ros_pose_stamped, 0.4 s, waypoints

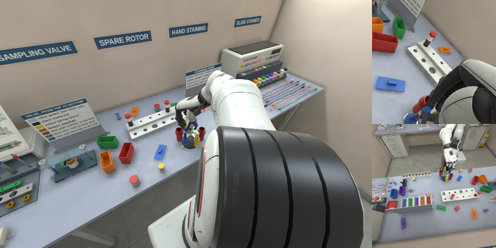R 433 -152 187, -4 0 -100, 94 34 -4, 15, tips 31 52 178, 30 83 176, 6 95 178, -14 57 94, -31 55 84. Base. Head -32 45. Camera 10 113 702, 60 -37 -70, -52 -85 0
pose: {position: {x: 0.4332, y: -0.1525, z: 0.1872}, orientation: {x: -0.576, y: -0.817, z: 0.011, w: 0.019}}
gripper: {position: 0.0155}
thumb: {thumb_x: 0.0309, thumb_y: 0.0523, thumb_z: 0.1781}
index: {index_x: 0.0305, index_y: 0.0834, index_z: 0.1757}
middle: {middle_x: 0.0056, middle_y: 0.0947, middle_z: 0.1779}
ring: {ring_x: -0.0139, ring_y: 0.0573, ring_z: 0.0938}
little: {little_x: -0.0306, little_y: 0.0552, little_z: 0.0844}
base: {forward: 0.0000, left: 0.0000, turn_left: 0.000}
head: {pan: -0.551, tilt: 0.781}

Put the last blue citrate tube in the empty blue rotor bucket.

pose: {position: {x: 0.4331, y: -0.1519, z: 0.1485}, orientation: {x: -0.576, y: -0.817, z: 0.010, w: 0.017}}
gripper: {position: 0.0006}
thumb: {thumb_x: 0.0322, thumb_y: 0.0622, thumb_z: 0.1752}
index: {index_x: 0.0298, index_y: 0.0755, index_z: 0.1733}
ring: {ring_x: -0.0139, ring_y: 0.0574, ring_z: 0.0938}
little: {little_x: -0.0301, little_y: 0.0557, little_z: 0.0840}
base: {forward: -0.0001, left: 0.0000, turn_left: 0.000}
